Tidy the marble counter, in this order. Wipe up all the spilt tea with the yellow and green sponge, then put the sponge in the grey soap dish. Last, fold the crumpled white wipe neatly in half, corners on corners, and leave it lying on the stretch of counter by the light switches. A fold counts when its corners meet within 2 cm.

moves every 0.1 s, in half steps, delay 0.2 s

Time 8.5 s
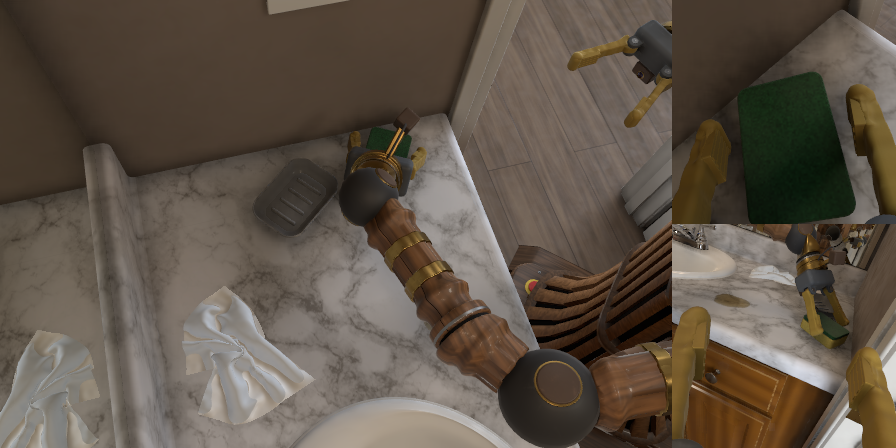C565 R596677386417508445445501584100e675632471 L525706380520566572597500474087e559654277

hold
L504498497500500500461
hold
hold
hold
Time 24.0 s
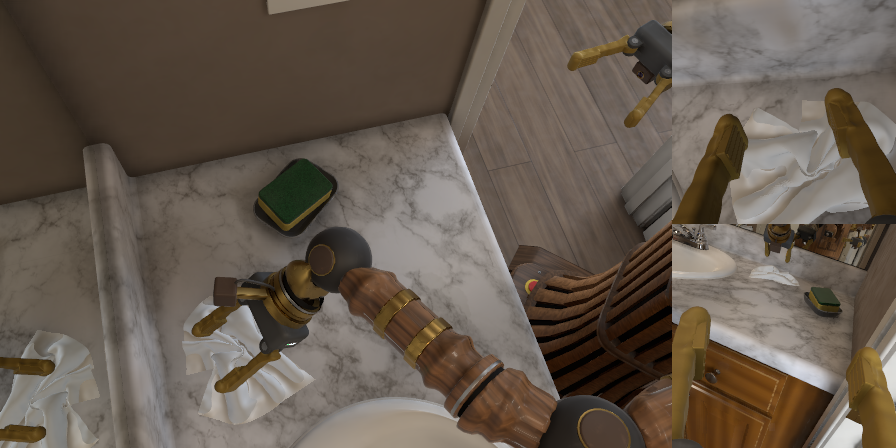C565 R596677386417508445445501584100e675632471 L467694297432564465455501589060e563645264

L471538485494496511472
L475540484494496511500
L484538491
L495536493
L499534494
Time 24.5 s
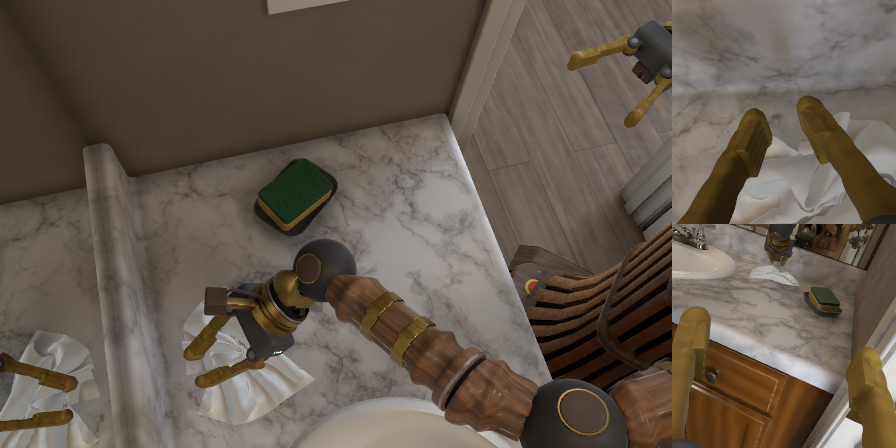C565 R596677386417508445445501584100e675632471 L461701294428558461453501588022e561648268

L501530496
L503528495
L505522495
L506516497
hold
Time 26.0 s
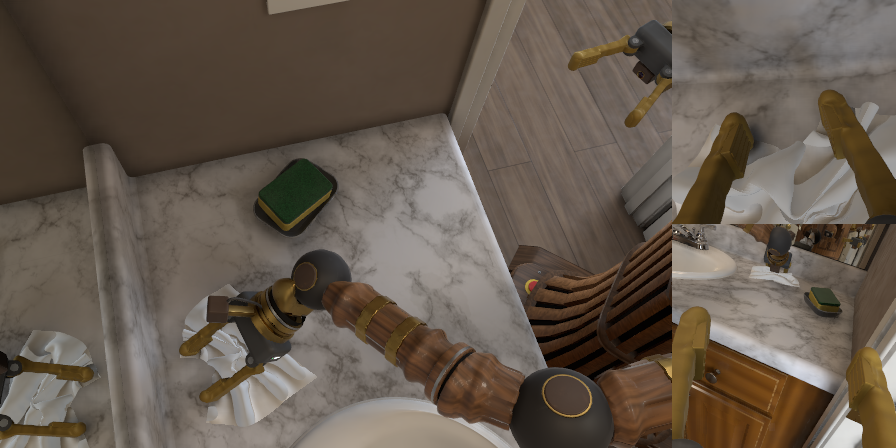C565 R596677386417507445445501584100e675632471 L460708295428557461453500588058e560652271

L514508520500500498522
L514508520
L514506520500498498516
L518506519500496498500
L524504520500490500500
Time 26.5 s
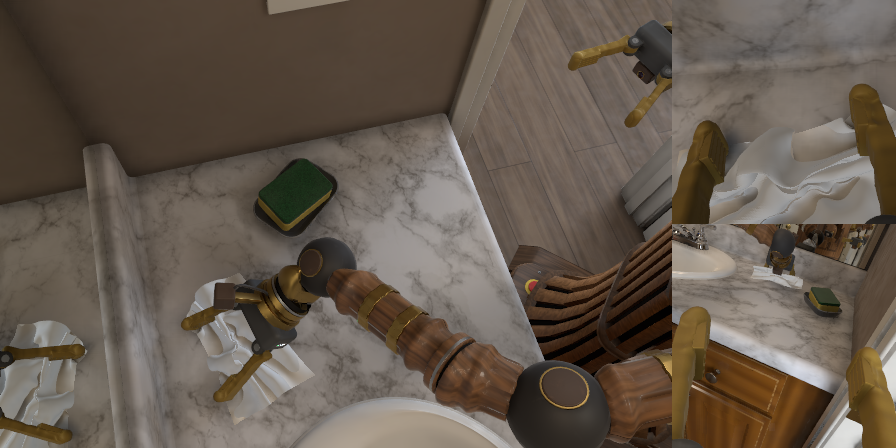C565 R596677386417508445445501584100e675632471 L462709299428557461453500588094e560652273

L530504519500484500500
L536504520500478498500
L540504519500474498500
L542504519500472498500
L542504517500472498500
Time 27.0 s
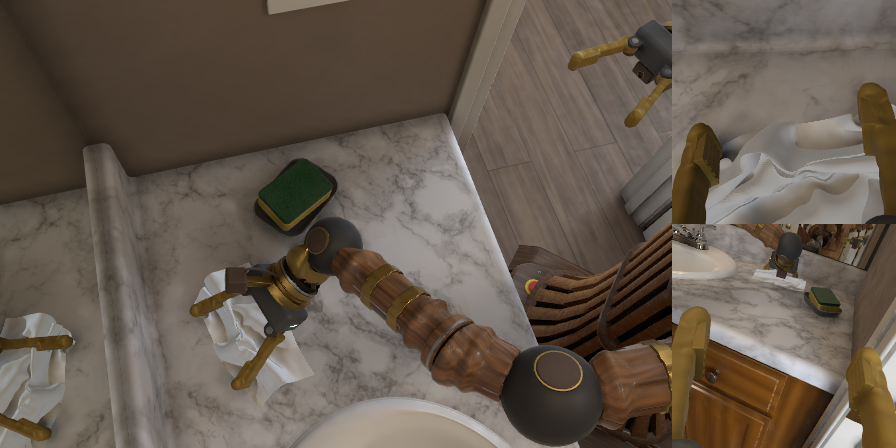C565 R596677386417508445445501584100e675632471 L466709304432557454445500583100e559652277

L539504515500474498500
L535504512500478498500
L528504509500484498500
L519498505
L512492500
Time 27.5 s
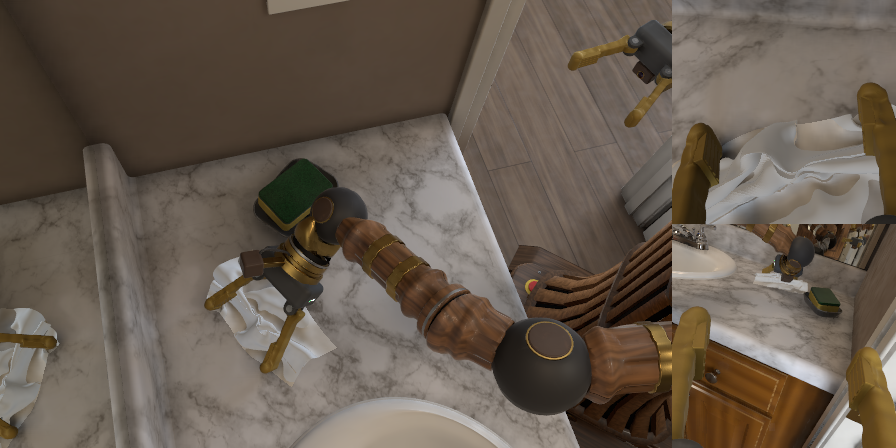C565 R596677386417508445445501584100e675632471 L472709307441557443431500572100e558653284

L508478499
L506462497500502500500
L506454501500510500500
L505458505500520500500
L506466509500530498500
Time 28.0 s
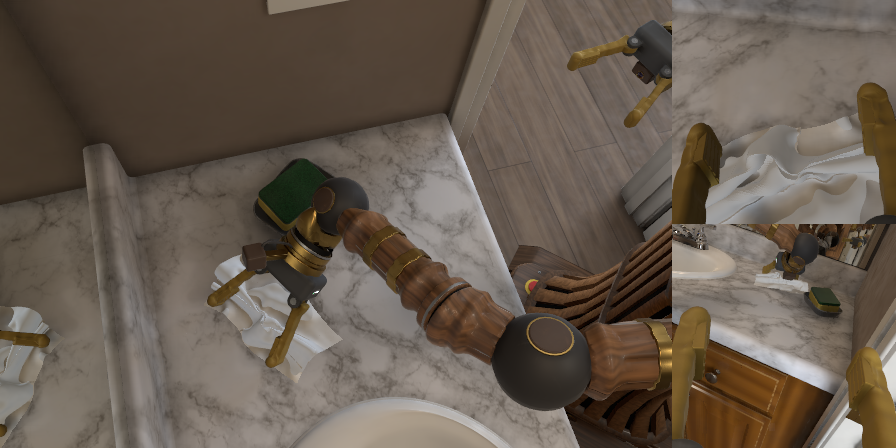C565 R596677386417508445445501584100e675632471 L474706308442557442429500571100e558652285

L506472513500538498500
L507476517501544496500
L507478517501546496497
L507480517501546496500
L509480517501548496496
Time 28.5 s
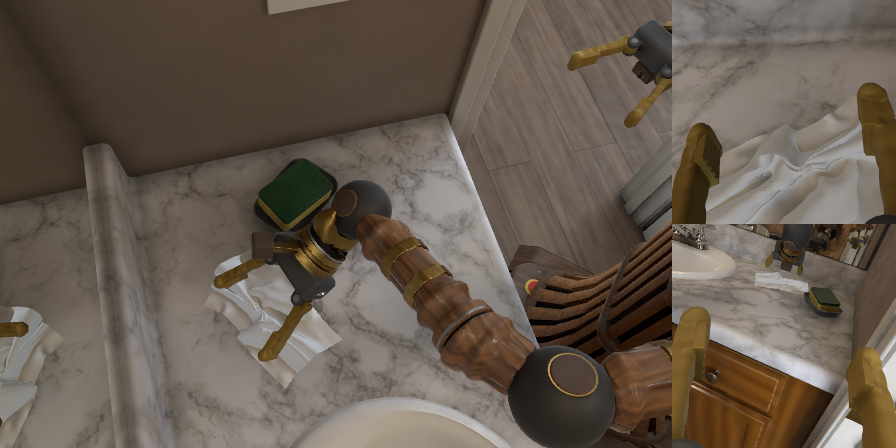C565 R596677386417508445445501584100e675632471 L474699311431558457448501585100e560647275

L510480519500548498500
L510478519500548498500e509504474
L510478519502546498500e510504476
L510478519501546496500e510504478
L509478517501548496500
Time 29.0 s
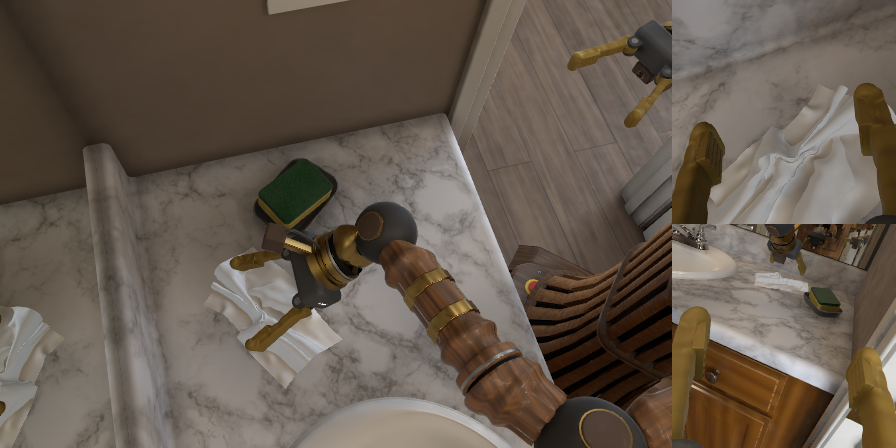C565 R596677386417508445445501584100e675632471 L475695315422560482479502598096e563644263

L509478517501548496497
L511480516501548496500
L512480518501546496500
L512480518501548496500
L512480518502548498500
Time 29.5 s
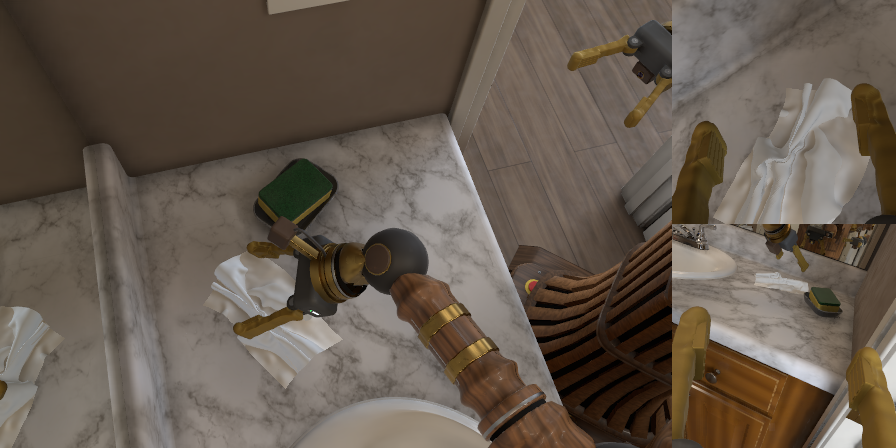C565 R596677386417508445445501584100e675632471 L476691319422562509513502599093e568644253

L511480516502546498500
L513480516502542498497
L510482512502534498500
L510486508502526500500
L507492505
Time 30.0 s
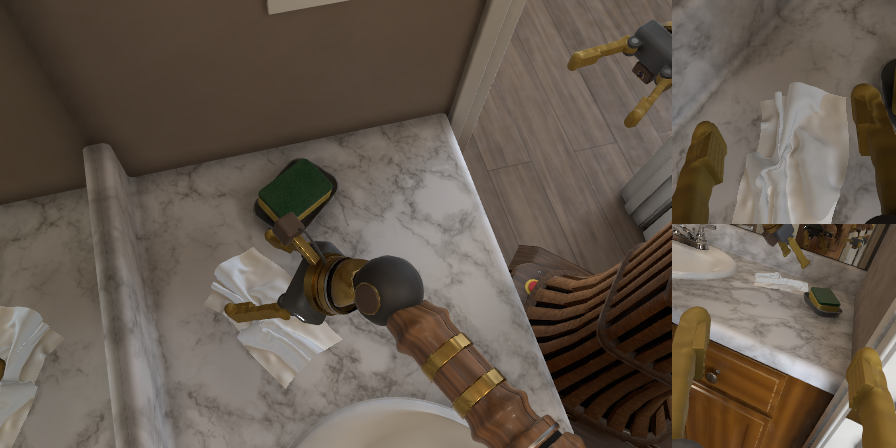C565 R596677386417508445445501584100e675632471 L478688322431564533543501590090e571643248

L506496501500506500500
hold
hold
hold
hold
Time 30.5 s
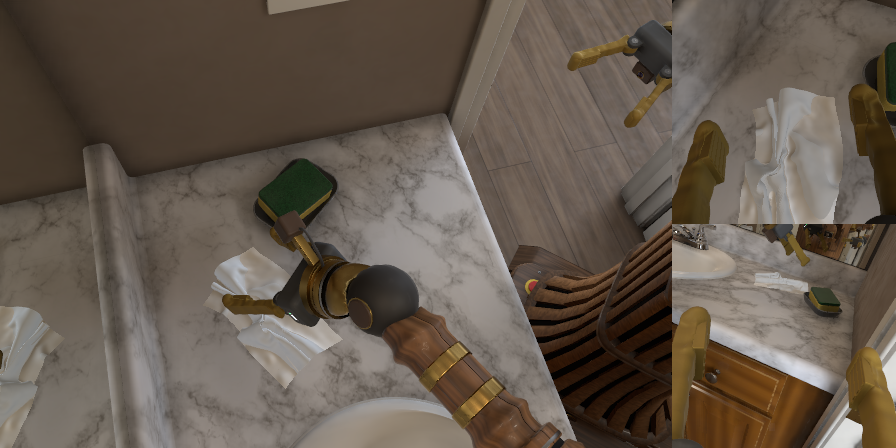C565 R596677386417508445445501584100e675632471 L479686323434564539551500586090e572643247

hold
hold
L506500499
L508502499
hold
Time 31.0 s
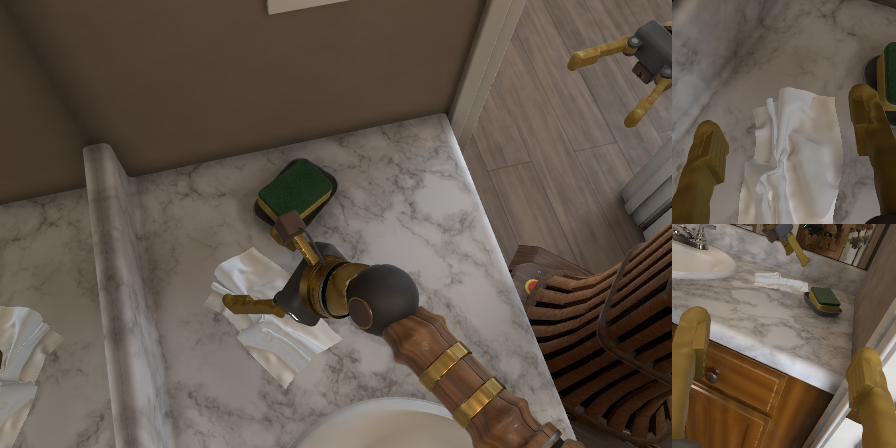C565 R596677386417508445445501584100e675632471 L479686323434564539551500586090e572643247

hold
hold
L502502502500506500496
L503506504500512500485
L500514510502524500500
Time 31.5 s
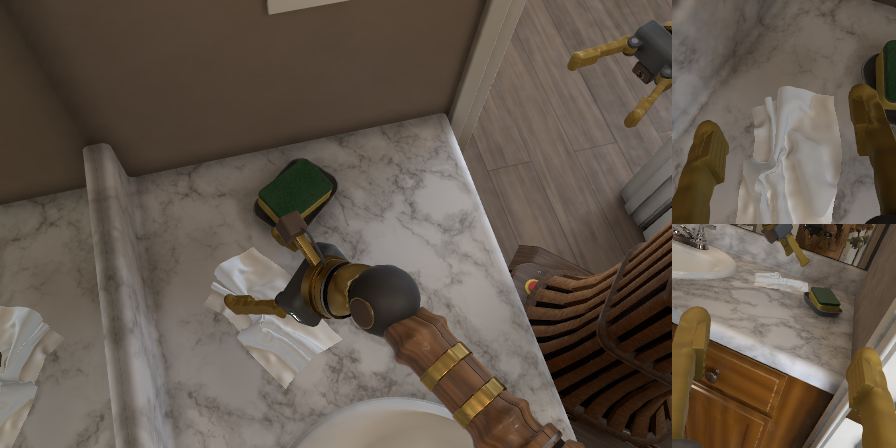C565 R596677386417508445445501584100e675632471 L479687324434564539551500586090e572643247

L501520516502534502488
L500524520505542503500
L498524523505546505487
L496526521505548505500
L496526523505548505486
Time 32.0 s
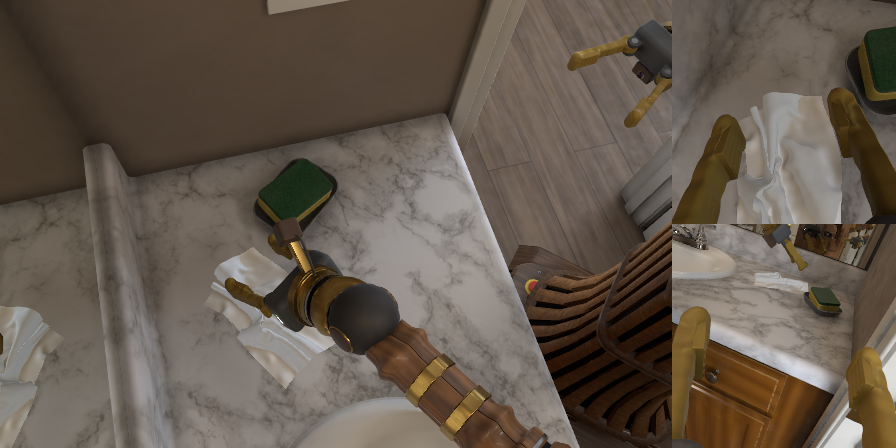C565 R596677386417508445445501584100e675632471 L478691326443563552567499574060e571645248

L498526523505550505500
L500526524505550505488
L502526522505548505500
L504526522505544503496
L505528517505534503500
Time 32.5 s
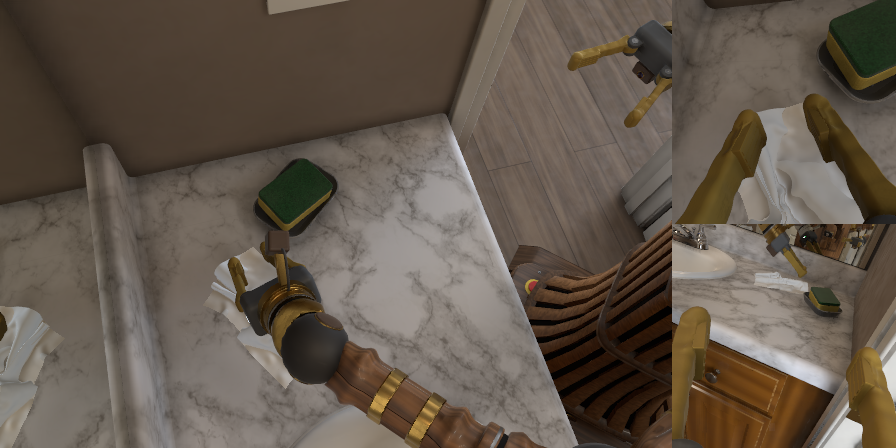C565 R596677386417508445445501584100e675632471 L476697331463560571588499547030e567652254

L506528513505524503500
L508532509502514502500
L507532505
L507532505
L507530503
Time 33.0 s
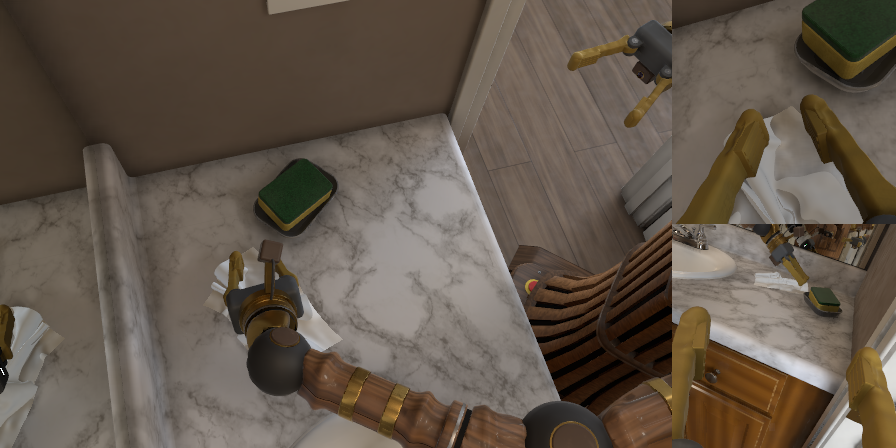C565 R596677386417508445445501584100e675632471 L476703334477557579596500528026e563659265

L509522502
L508516501
hold
hold
hold
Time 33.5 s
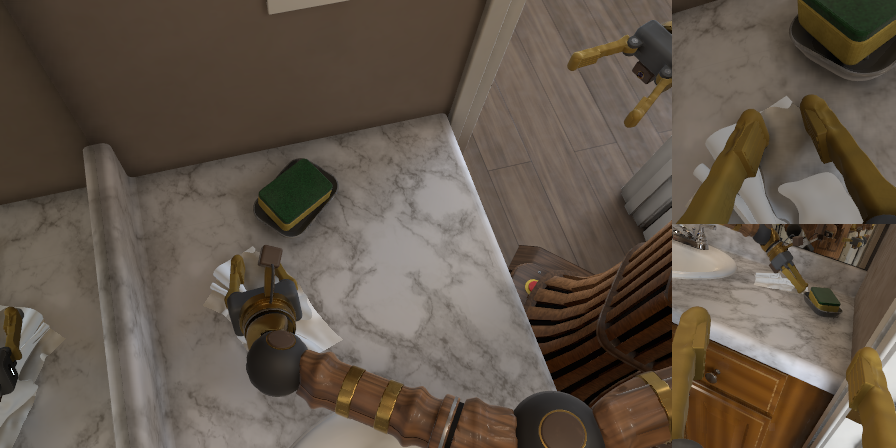C565 R596677386417508445445501584100e675632471 L476708335478557579596500528026e562662268

hold
L510502498498500500490
L510502498498500500490
L510504498498500500496
hold
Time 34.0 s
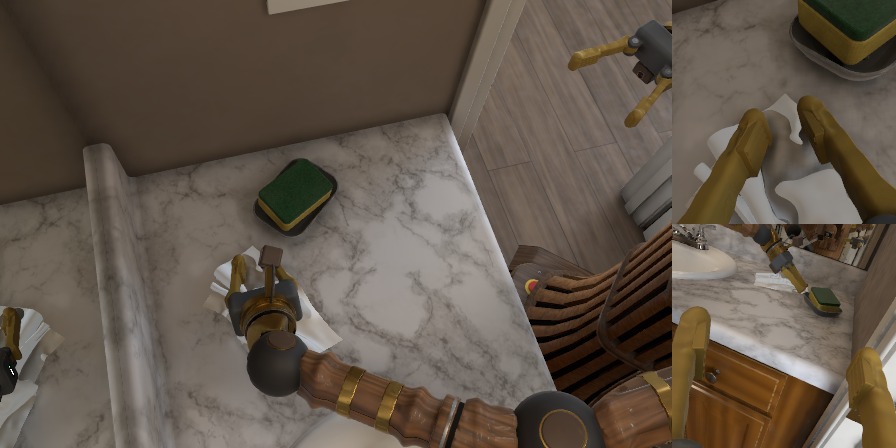C565 R596677386417508445445501584100e675632471 L476709335477557579596500528017e562663268

hold
hold
hold
hold
hold
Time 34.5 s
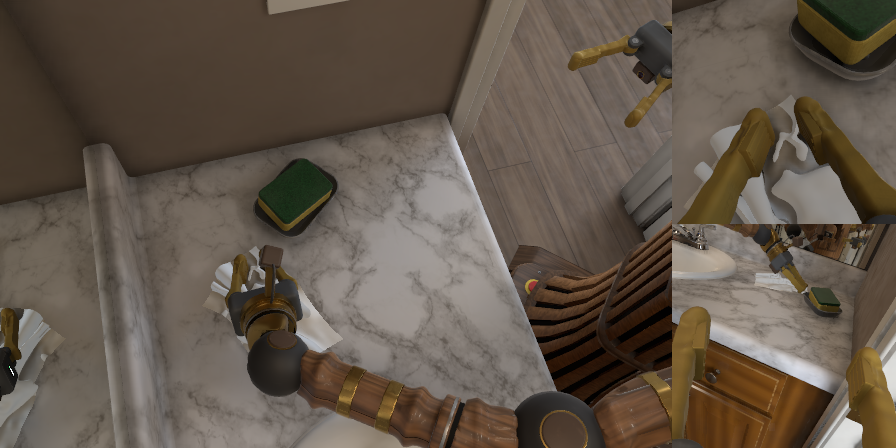C565 R596677386417508445445501584100e675632471 L476709335477557579596500528018e562663268

hold
hold
hold
hold
hold
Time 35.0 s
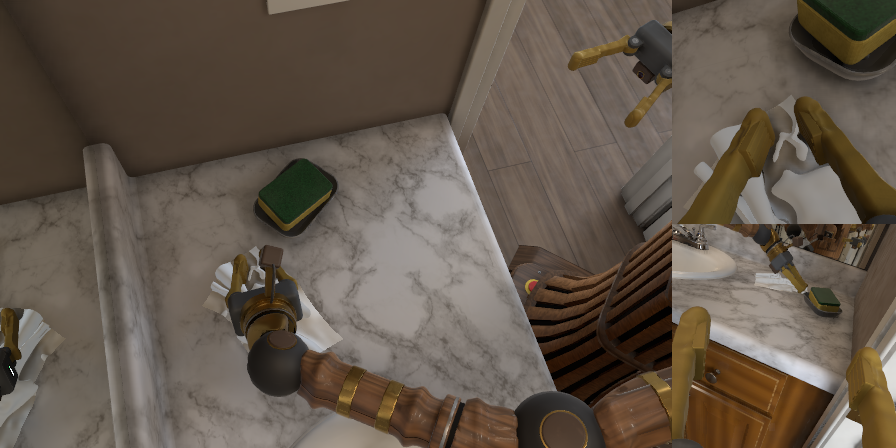C565 R596677386417508445445501584100e675632471 L476709335477557579596500528018e562663268

hold
hold
hold
hold
hold
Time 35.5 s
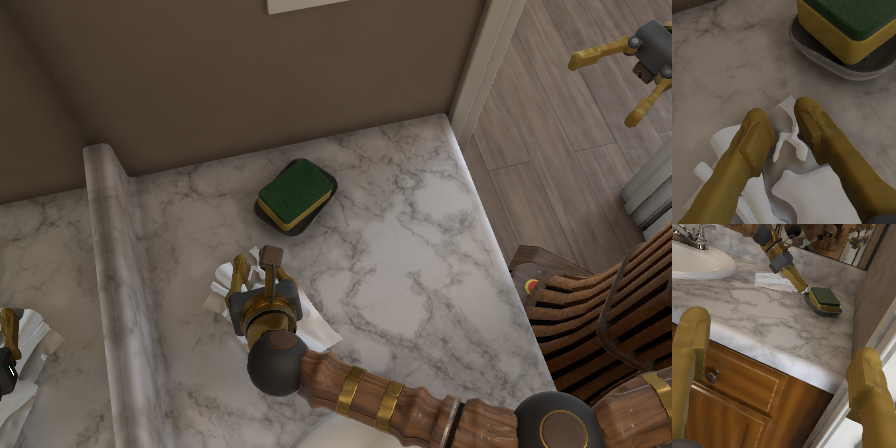C565 R596677386417508445445501584100e675632471 L476709335477557579596500528018e562663268

hold
hold
hold
hold
hold
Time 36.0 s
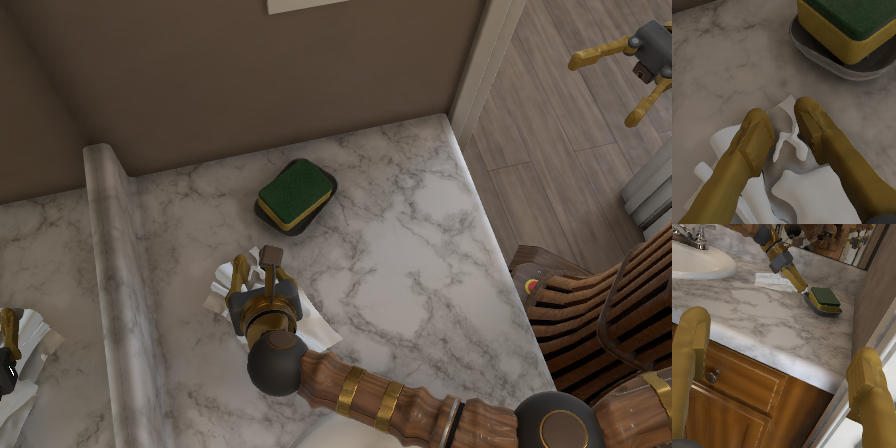C565 R596677386417508445445501584100e675632471 L476709335477557579596500528018e562663268

hold
hold
hold
hold
hold
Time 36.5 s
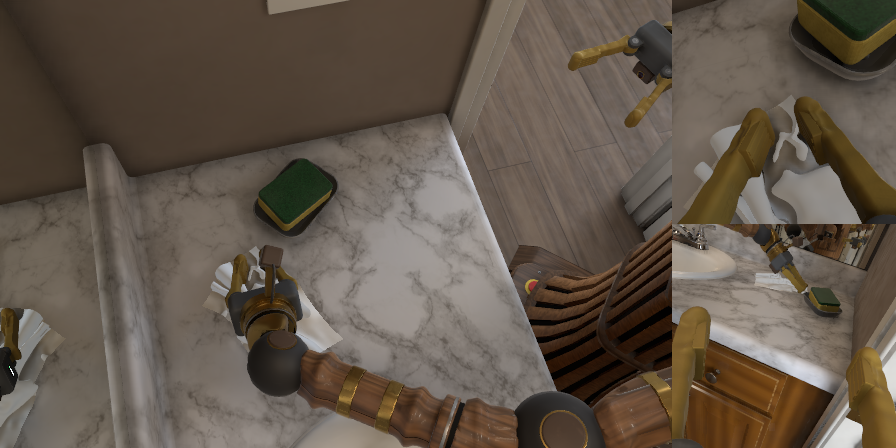C565 R596677386417508445445501584100e675632471 L476709335477557579596500528018e562663268

hold
hold
hold
hold
hold
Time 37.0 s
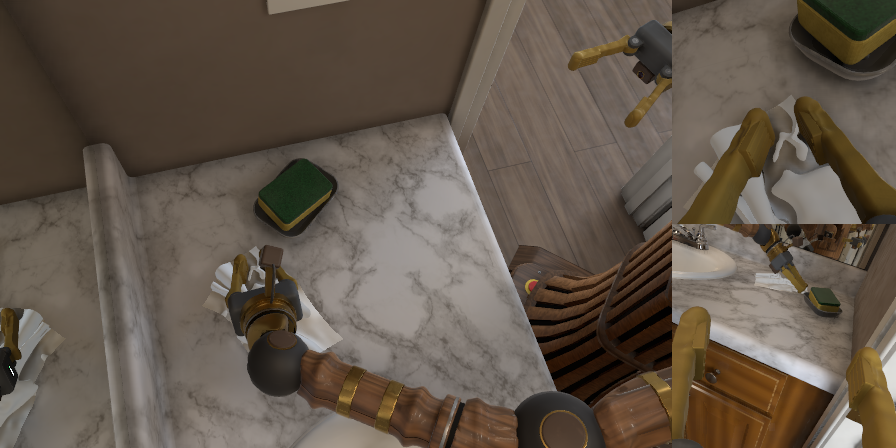C565 R596677386417508445445501584100e675632471 L476709335477557579596500528018e562663268

hold
hold
hold
hold
hold
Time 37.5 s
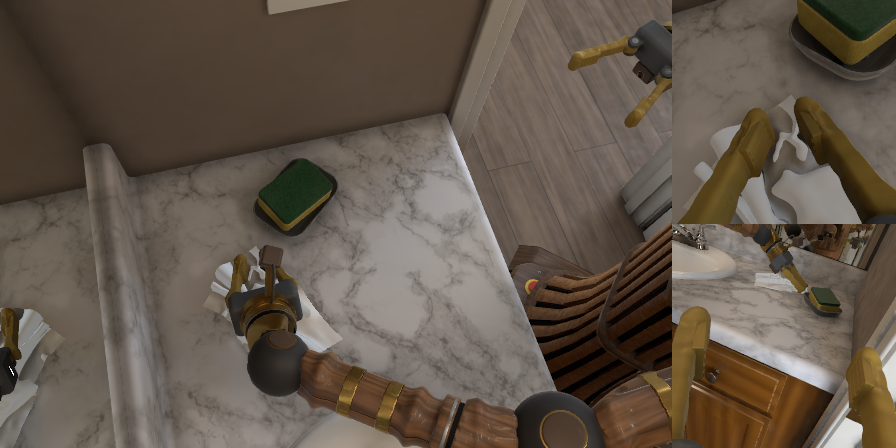C565 R596677386417508445445501584100e675632471 L476709335477557579596500528018e562663268

hold
hold
hold
hold
hold
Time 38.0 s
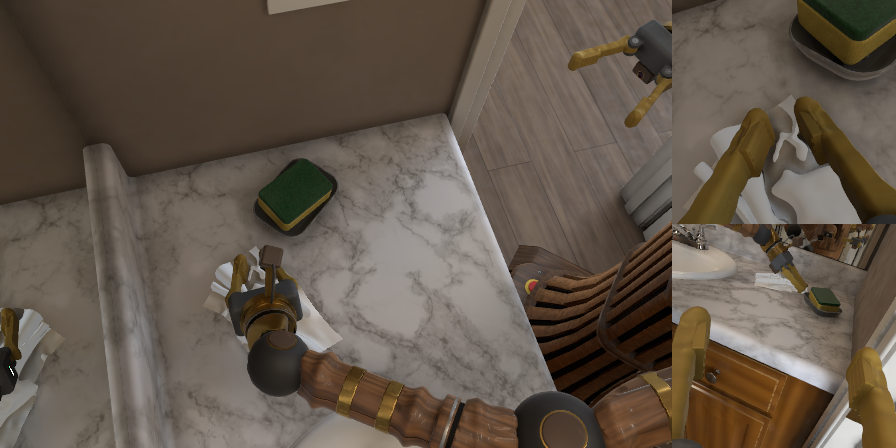C565 R596677386417508445445501584100e675632471 L476709335477557579596500528018e562663268

hold
hold
hold
hold
hold
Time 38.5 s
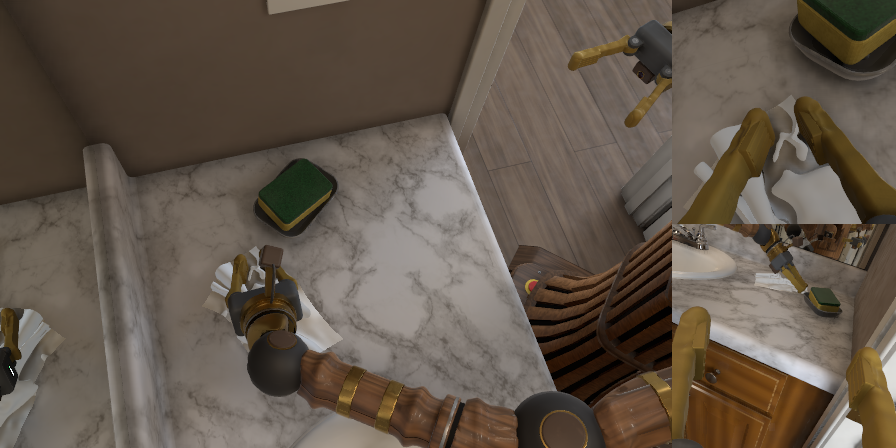C565 R596677386417508445445501584100e675632471 L476709335477557579596500528018e562663268

hold
L510502498500500500493
hold
L510504498
hold
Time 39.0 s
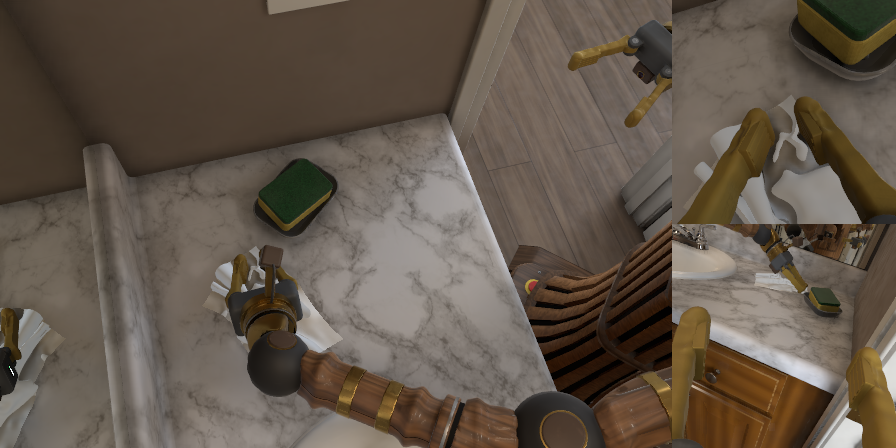C565 R596677386417508445445501584100e675632471 L476709335477557579596500528015e562663268

hold
hold
hold
hold
hold
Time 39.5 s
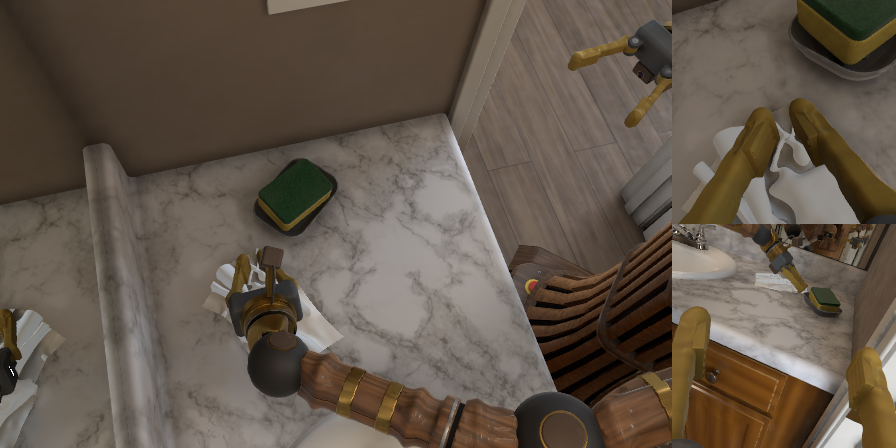C565 R596677386417508445445501584100e675632471 L476709335477557579596500528011e563663268

hold
hold
hold
hold
hold
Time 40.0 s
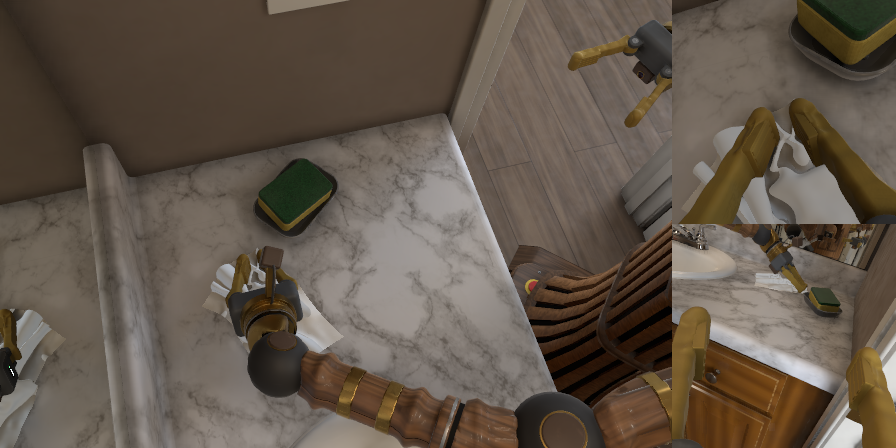C565 R596677386417508445445501584100e675632471 L476709335477557579596500528011e563663268

hold
hold
hold
hold
hold
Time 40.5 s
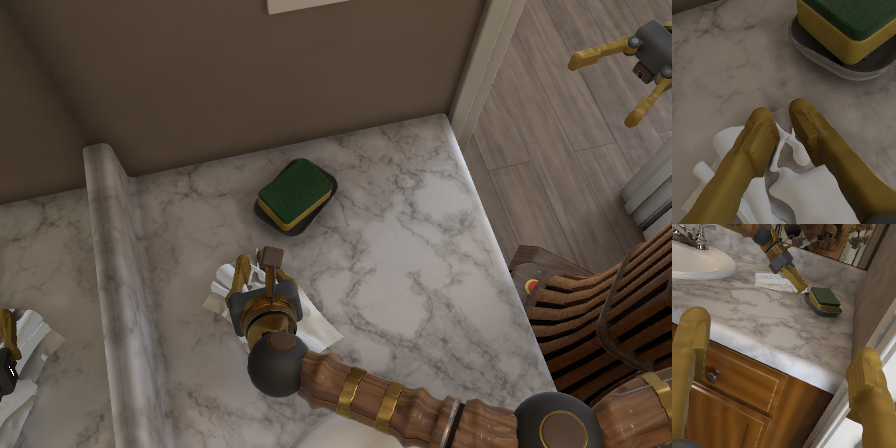C565 R596677386417508445445501584100e675632471 L476709335477557579596500528011e563663268

hold
hold
hold
hold
hold
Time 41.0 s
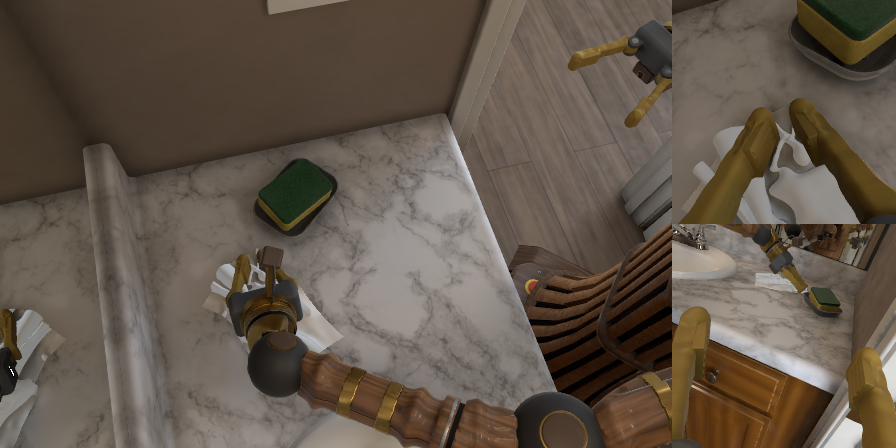C565 R596677386417508445445501584100e675632471 L476709335477557579596500528011e563663268

hold
hold
hold
hold
hold
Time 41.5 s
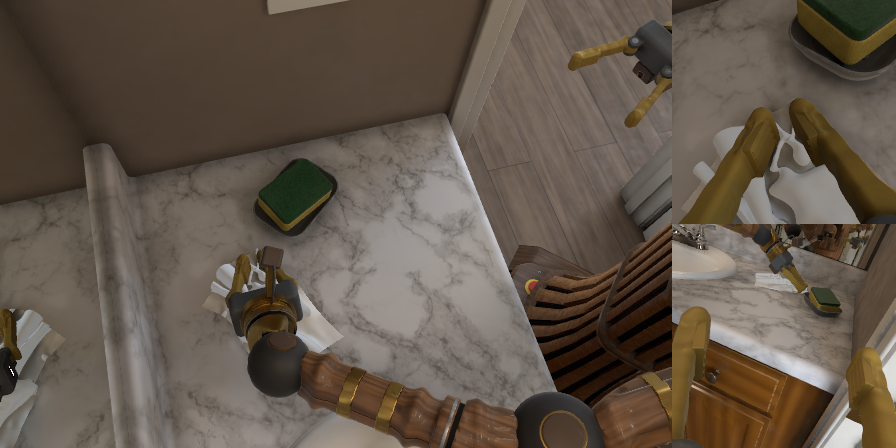C565 R596677386417508445445501584100e675632471 L476709335477557579596500528011e563663268

hold
hold
hold
hold
hold
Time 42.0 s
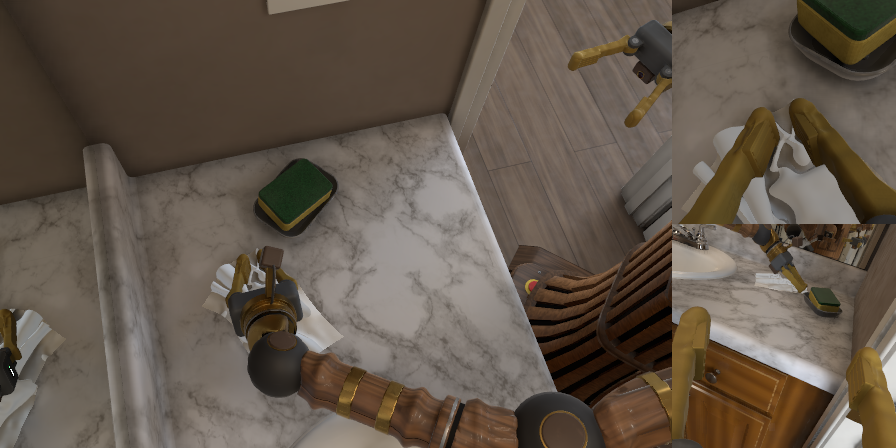C565 R596677386417508445445501584100e675632471 L476709335477557579596500528011e563663268

hold
hold
hold
hold
hold
